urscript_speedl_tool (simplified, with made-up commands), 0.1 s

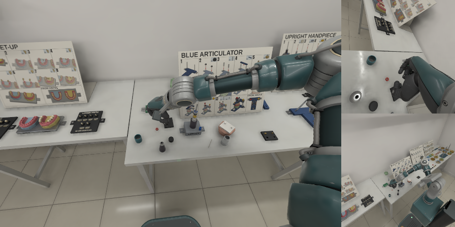R -53 450 356, 0 100 0, -79 0 61, 12, tips 17 28 106, 17 66 108, 6 44 74, -9 41 65, -21 39 59. Base. Head -6 49. Camera 519, 0 75 66, 100 0 0

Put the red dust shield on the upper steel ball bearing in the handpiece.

speedl(in_tool([0.012, 0.016, 0.106, 0.01, -0.03, 0.12]), a=5)
rq_move(222)
set_thumb([0.000, 0.000, 0.000])
set_index([0.000, 0.000, 0.000])
set_middle([0.000, 0.000, 0.000])
set_ring([0.000, 0.000, 0.000])
set_little([0.000, 0.000, 0.000])
set_base([0.000, 0.000, 0.00])
set_head([0.00, 0.00])
